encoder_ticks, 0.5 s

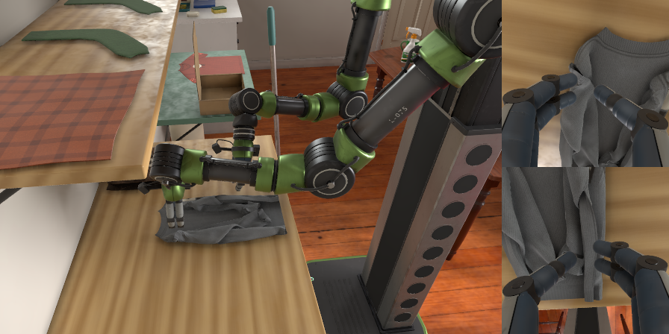R joints -17 -3 109 36 -86 108, 459 -46 93, 14 1 -99, 0 -100 -1, 18, tips 0 -18 145, 12 17 147, -12 17 147. L joints -10 26 69 35 -84 102, 634 67 78, 6 6 -100, 5 -100 -6, 18, tips 0 18 145, 12 -17 147, -12 -17 147. Torso joints 709. Base. Camera 503 767 784, -8 -78 -61, -99 11 -1
1860,2018,3287,2461,1068,3273,18,0,-18,145,12,17,147,-12,17,147,1931,2347,2834,2444,1094,3203,18,0,18,145,12,-17,147,-12,-17,147,709,0,0,2048

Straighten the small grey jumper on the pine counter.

1939,2187,3082,2487,1038,3201,18,0,-18,146,12,17,147,-12,17,147,1946,2383,2773,2476,1093,3169,18,0,19,145,12,-17,147,-12,-18,147,709,0,0,2048
